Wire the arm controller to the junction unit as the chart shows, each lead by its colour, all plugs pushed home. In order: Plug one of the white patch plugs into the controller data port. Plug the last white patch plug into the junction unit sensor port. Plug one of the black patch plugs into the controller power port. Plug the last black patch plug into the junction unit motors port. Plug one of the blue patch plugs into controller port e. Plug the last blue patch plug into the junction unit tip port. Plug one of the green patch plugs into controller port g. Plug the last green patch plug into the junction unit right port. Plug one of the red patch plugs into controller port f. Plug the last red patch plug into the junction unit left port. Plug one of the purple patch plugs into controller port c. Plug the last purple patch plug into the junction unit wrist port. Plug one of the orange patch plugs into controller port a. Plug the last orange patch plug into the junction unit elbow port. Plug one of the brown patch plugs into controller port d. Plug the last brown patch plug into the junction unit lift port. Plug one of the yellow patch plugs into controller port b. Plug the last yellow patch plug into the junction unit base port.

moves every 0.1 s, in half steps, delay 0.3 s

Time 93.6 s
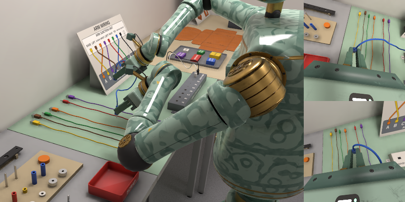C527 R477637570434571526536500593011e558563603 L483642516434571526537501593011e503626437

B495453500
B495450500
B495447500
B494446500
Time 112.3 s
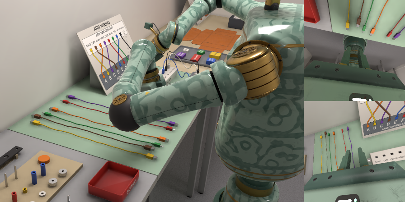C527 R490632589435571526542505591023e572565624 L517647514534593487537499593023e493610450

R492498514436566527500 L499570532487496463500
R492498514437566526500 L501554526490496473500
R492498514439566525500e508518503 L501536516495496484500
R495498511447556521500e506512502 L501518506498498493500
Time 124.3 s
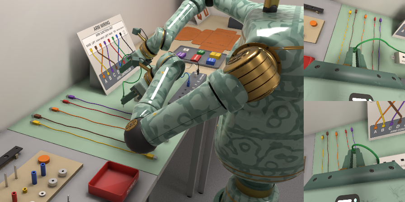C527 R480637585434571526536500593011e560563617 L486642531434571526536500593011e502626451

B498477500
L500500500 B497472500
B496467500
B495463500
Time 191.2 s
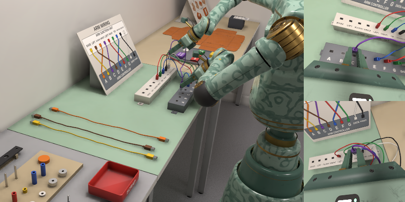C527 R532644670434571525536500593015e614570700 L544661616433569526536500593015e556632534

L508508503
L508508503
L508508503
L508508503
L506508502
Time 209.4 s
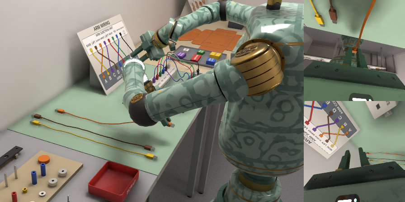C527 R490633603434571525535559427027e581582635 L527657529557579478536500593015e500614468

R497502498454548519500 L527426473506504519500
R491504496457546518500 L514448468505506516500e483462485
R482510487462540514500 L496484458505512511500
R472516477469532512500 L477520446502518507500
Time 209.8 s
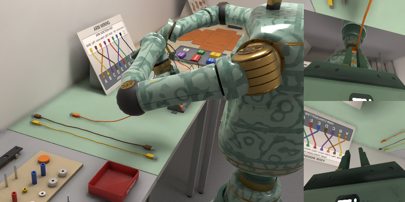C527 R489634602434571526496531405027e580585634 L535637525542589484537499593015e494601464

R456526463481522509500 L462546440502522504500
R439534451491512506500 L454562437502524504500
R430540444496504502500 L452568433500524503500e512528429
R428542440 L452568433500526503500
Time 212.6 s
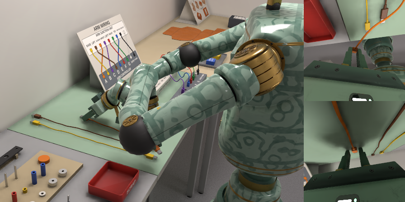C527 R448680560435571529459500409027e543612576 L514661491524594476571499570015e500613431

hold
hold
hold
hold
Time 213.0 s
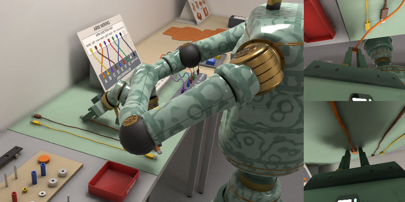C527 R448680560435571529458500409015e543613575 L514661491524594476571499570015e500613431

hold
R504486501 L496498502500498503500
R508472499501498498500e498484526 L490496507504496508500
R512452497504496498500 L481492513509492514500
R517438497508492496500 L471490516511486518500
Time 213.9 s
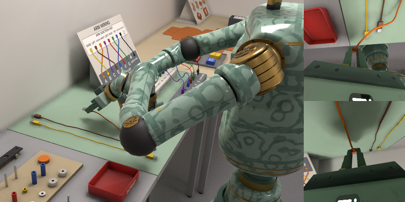C527 R451669559435571529464505407015e543609583 L509660494514598485565502576015e501613430

R527470517556440474500e500452540 L456484523517482527500
R527470517556438474500e503450537 L456484523517482527500
R528468516556438474500e504448532 L458482524517482527500
R528468516558438475500e503446527 L458482524517482527500
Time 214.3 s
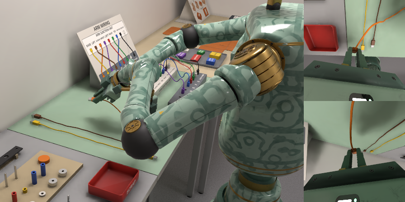C527 R457659562435570528504541409015e543600594 L499656499495600499554504584015e502614428

R529470518558438475500e506444529 L464484528516486526500
R528472523556438474500e509444529 L474484533514490525500
R530474530556438474500e513444529 L487484538512492521500
R532472538557438477500e519442531 L498484543510496520500
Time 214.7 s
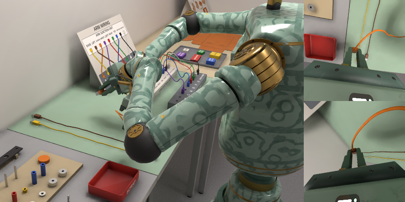C527 R464652566434570527550568447015e544589601 L489652505474596509541502591015e504617428

R534474545558438478500 L505486548509498519500
R535476548557440477500 L508486550507500518500e504518545
R533476546557442477500 L508486550505502516500e503518547
R533474546558440478500e532458531 L507486548507500518500
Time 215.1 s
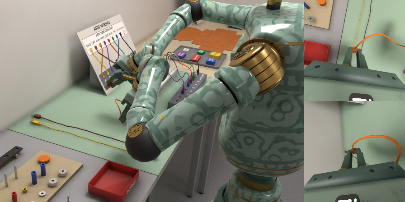C527 R471646574434570526575565517015e548573610 L487649515457589516536500593015e504620436

R535474548559440477500e538470536 L507484548507500518500
R536476546557442477500e545484540 L509484549507500518500
R529480538546450481500e541494535 L509486549507500518500
R522484531538462486500e536500532 L507488548507500515500
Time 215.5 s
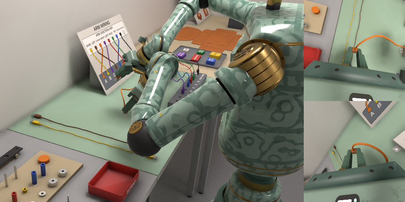C527 R478641584434570526565537566015e554565615 L488646524447583520536500593015e505623444

R513488519524476491500e523502519 L506488539505500514500
R506494509512486494500e513498509 L505490531505500511500
Re503492500 L503492520504500508500
R503500500 L503496510
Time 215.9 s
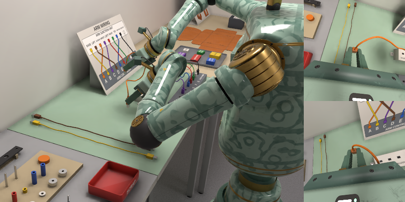C527 R484637592434570526538502592015e564563624 L490643536437574524536501593015e506626456

R501500498502500501500
R500500500
L501498498
hold
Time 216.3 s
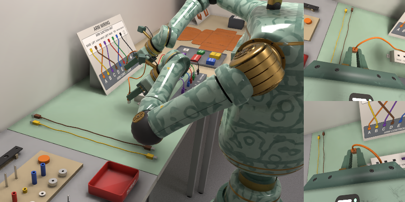C527 R484637593434571526536500593015e564562624 L490642539434571525536500593015e506625459

hold
hold
B499497500
B498490500
L503498502 B496482500
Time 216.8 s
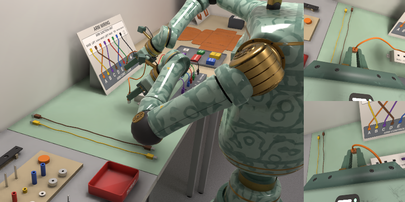C527 R484637593434570526536499593015e564562624 L490642539434571525536500593015e506625459

B494474500
B492467500
B491462500
B490457501
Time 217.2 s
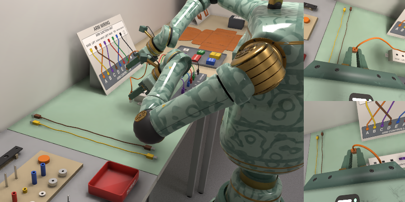C527 R486637596434570526536499593015e566562628 L493642542434571525536500593015e509625462

B489454501
B488452500
B488452500
B489454500
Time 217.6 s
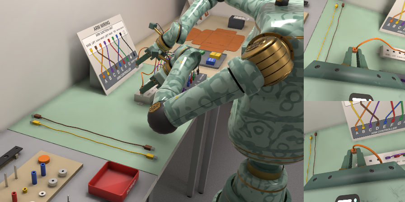C527 R498637612434570526536499593015e579562646 L504642559434571525536500593015e522625481

B490456500
B491461500
B492467500
B493474500
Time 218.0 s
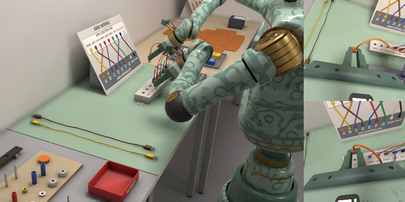C527 R509637628434570526536500593015e589562660 L515642575434571525536500593015e531625494

B495481500
B498489500
hold
hold
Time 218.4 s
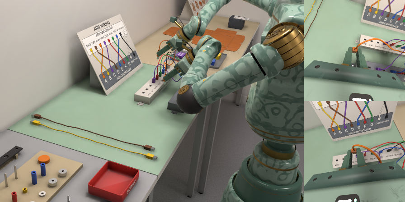C527 R518637642434570526536500593015e598562674 L525642588434571525536500593015e541625508

hold
hold
hold
hold
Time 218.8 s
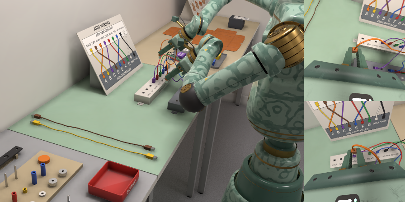C527 R519637643434570526536499593015e599562675 L525642589434571525536500593015e542625509

hold
hold
hold
R507506508 L511510505
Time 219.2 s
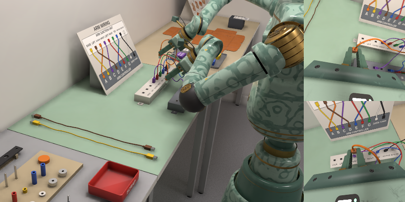C527 R519637643434570526536499593015e599562675 L525642589434571525536500593015e541625509

R513514517 L524522515
R518524526e525528523 L538538526
R521528533e531540525 L548554533
R518524530e529530521 L542560528502502501500
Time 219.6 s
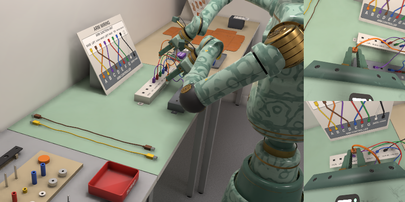C527 R520639644434570526536499593015e600563676 L527644591434571525536500593015e543626511

R515516521 L530556517502502501500
R509510509 L515546506
L503530502
L500514500
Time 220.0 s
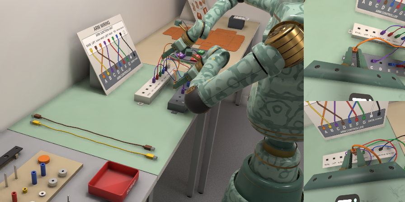C527 R524644650434570526536500593015e605569680 L536655597434570525536500593015e547629515

hold
hold
hold
L503502500
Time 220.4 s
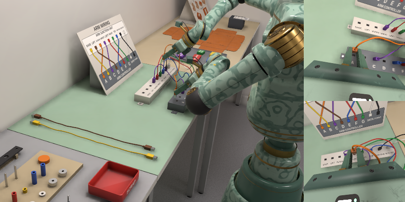C527 R524644651434570526536499593015e606570681 L536661597434570526536500593015e548630515

L507506500
L509508501
L508508503
L508508503
L507508500
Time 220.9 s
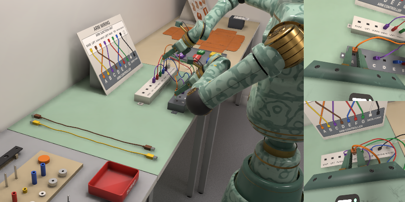C527 R524644651434570526536499593015e606570681 L538662597434570526536500593015e548630515

L506508499
L503510500
L500510500
L500510500
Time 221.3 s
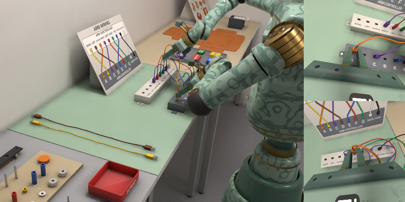C527 R524644651434570526536499593015e606570681 L539664598434570526536500593015e549631516

L500510500
L501510498
L501512498
L501514498
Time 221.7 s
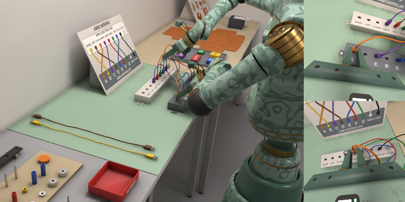C527 R524644651434570526536499593015e606570681 L539666598434570526536500593015e549631515

L501516498
L501518498
L501516498
L501520498
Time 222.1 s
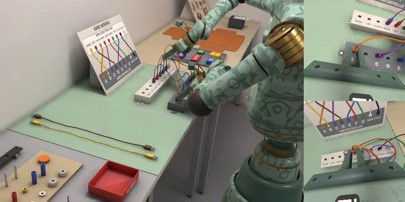C527 R524644651434570526536499593015e606570681 L539668598433570526536500593015e549631515

L500500500500500500500
L500500500498500496500
hold
hold
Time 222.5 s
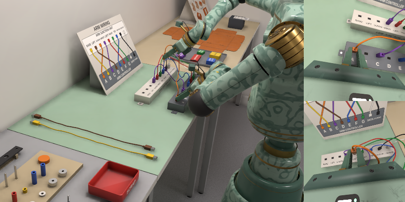C527 R525644651434570526536499593015e606570681 L539669598432569527536500593015e549631515

hold
hold
L500500500500500500514
L500502500498500499512
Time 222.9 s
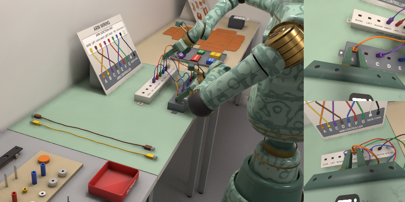C527 R524644651434570526536499593015e606570681 L539669598433570526536500593015e549632515

hold
L503496500
L504494498
L508486496
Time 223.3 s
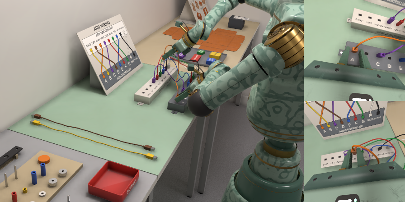C527 R524644651434570526536499593015e606570681 L539669598434570526536500593027e549632515

L513476492500500497500
L518460486498500493500
L517442480495500486500
L511432471491500476500
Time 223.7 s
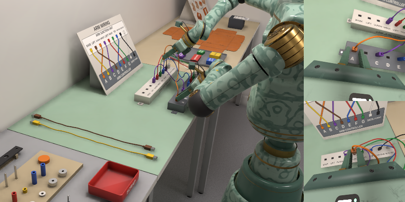C527 R524644651434570526536500593015e606570681 L540667597434571526536500593027e550632515

L503428462485498467500
R500500497 L496440458486500465500e528518516
L489456457488502469500e457466491
R498498493 L483466453487500473500e404418469
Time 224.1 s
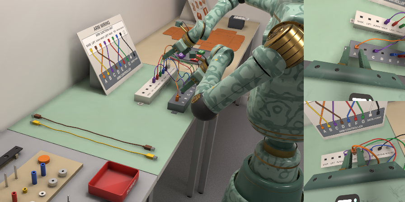C527 R524644651434570526536500593015e606570681 L543652591448583520536500593027e555636515

R488496479 L474472437487498471500e400404447
R478496462 L472478420485498467500e420410424
R468494442498500499500 L469480413484498464500e439414413
R460496429 L468482415486498465500e457420414
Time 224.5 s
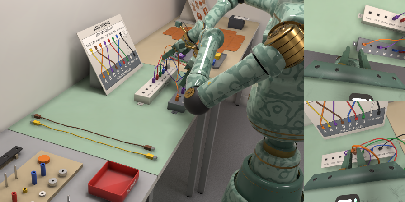C527 R524644650434570526536500593015e606570680 L540645582466593514537500593027e546628512

R460516436 L473482426488500469500e474440427
R463538453498500499500 L478486442491500476500e489464447
R472554474 L486490462495498484500
R480568493500500500500 L493494480496498492500
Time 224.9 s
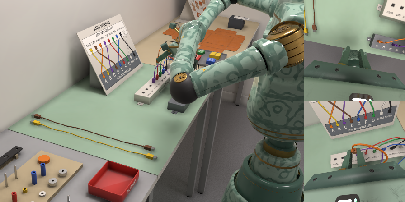C527 R515645635434571526536500593015e592571670 L533641561493600502537500593027e531608491

R490560503
R498546503
R500526503
R503512500
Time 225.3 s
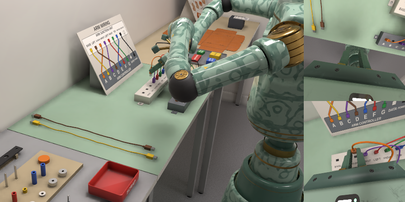C527 R510657632435572526536500593015e587578665 L531639556500600499536500593027e531605486

hold
hold
hold
R501502498
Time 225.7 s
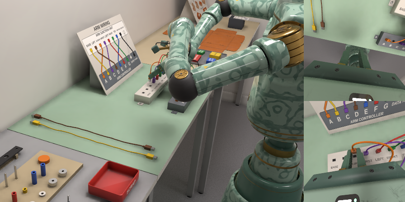C527 R510662632435571525536500593015e586583663 L531639556500600499536501593027e530605487

R502506494
R503508492
R503506492
R505506494
R505506494
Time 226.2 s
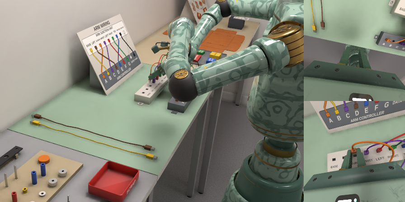C527 R510664631435571525536500593015e586584663 L531639556500600499536501593027e530605487

R504508495
R501510498
R500510500
R500510500
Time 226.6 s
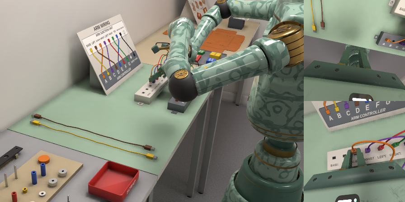C527 R511665630435571525536500593015e586585662 L531639556500600499536501593027e530605487

R502510501
R500510500
R500514500
R500514500
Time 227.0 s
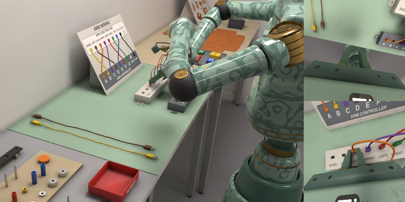C527 R511668630435571525536500593015e585587662 L531639556500600499536501593027e530605487

R500514500
R500518500
R500518500
R500500500500500500500
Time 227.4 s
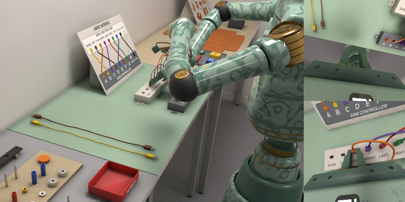C527 R511669630434571526536500593015e585588661 L531639556500600499536501593027e530605487

hold
hold
hold
hold
